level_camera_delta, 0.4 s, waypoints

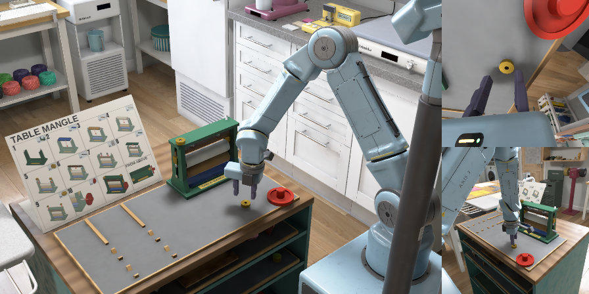R 73 945 1276, -1 100 0, 93 1 -36, 41. Base. Camera 1005, -1 52 85, 100 2 0

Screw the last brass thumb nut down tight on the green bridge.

R497531501500500499500 B500500500
